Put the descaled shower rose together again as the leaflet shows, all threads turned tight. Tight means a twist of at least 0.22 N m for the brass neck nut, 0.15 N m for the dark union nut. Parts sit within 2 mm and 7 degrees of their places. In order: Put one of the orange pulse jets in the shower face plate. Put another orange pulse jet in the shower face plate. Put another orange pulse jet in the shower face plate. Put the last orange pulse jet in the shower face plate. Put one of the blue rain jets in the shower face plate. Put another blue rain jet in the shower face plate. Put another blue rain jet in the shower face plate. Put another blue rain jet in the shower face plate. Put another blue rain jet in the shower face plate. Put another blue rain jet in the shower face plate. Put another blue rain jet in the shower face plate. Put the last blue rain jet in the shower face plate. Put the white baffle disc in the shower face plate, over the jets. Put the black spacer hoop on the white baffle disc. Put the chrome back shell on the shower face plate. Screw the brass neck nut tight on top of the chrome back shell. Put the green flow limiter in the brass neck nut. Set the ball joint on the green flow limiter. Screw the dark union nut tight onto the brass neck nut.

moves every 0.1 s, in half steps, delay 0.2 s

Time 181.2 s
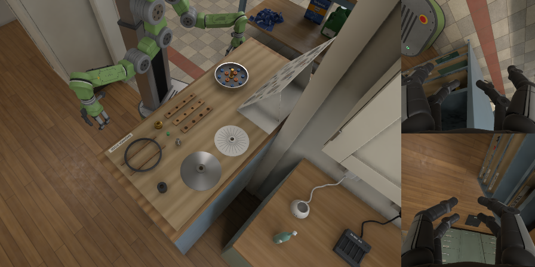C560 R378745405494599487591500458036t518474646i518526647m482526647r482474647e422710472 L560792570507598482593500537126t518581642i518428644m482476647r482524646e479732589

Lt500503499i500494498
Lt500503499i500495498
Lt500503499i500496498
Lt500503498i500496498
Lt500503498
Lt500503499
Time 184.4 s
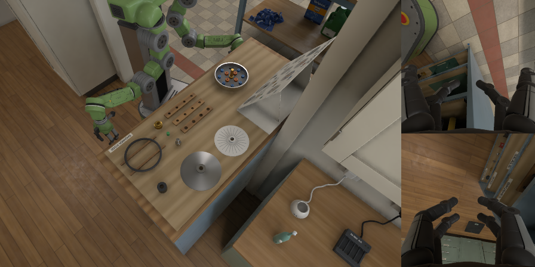C560 R378784405494599487591500458036t518474646i518526647m482526647r482474647e423749472 L561832571507598483593500537126t518599633i518404634m482476647r482524646e480771589

R500542500e500544500 L500544502t500499501e500544500
R500542502e500544500 L500544502t500498502e500544500
R500544502e500544500 L500544500e500544500
R500542502e500544500 L500542500t500501500e500544500
R500544500e500546500 L500546500e500544500
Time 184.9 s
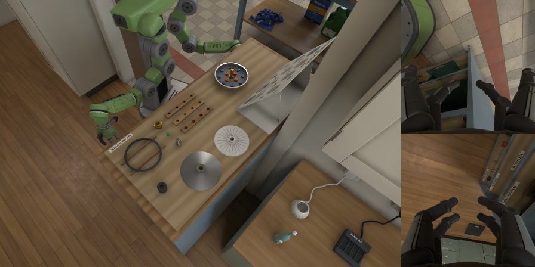C560 R378796405494599487591500458036t518474646i518526647m482526647r482474647e423761472 L561844571507598482593500537126t518599632i518404634m482476647r482524646e480783589

R500542500e500544500 L500544502e500544500
R500542502e500544500 L500544502t500501499e500544500
R500540502e500542500 L500542502e500544500
R500542502e500542500 L500542500e500544500
R502544500e500544500 L500544500e500544500
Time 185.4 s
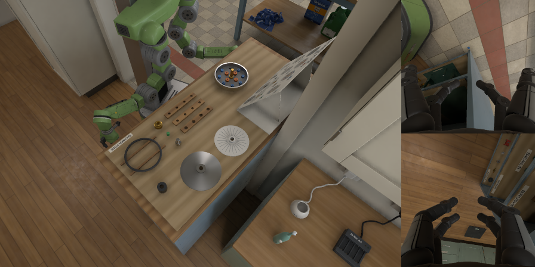C560 R378808405494599487591500458036t518474646i518526647m482526647r482474647e423773472 L561855571507598483593500537126t518600632i518404634m482476647r482524646e480794589

R500544500e500544500 L500544500e500544500
R500540500e500544500 L500544500e500542500
R500540502e500542500 L500542500e500542500
R500540502e500542500 L500540502e500542500
R500542502e500542500 L500540502e500542500
